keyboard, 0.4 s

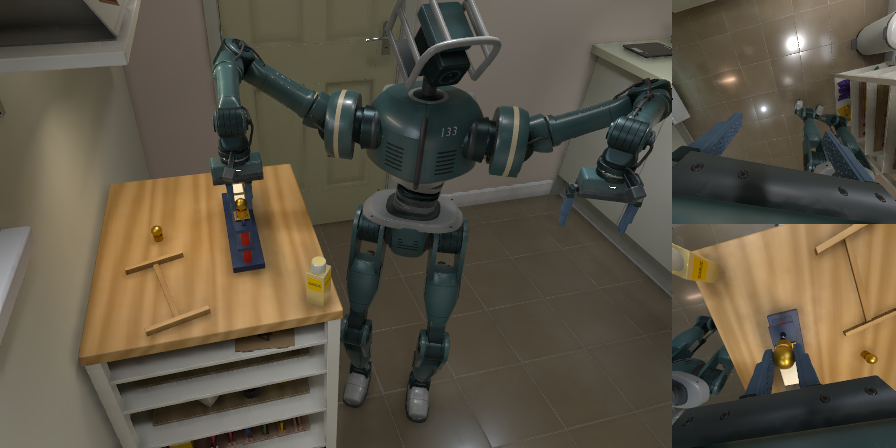R -210 674 951, 0 100 1, -97 1 -26, 27. L 562 636 846, 0 100 0, -98 0 20, 110. Base. Camera 1845, 1 61 79, 100 -2 0

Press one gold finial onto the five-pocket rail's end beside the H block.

R> d1 f14 s5 x27
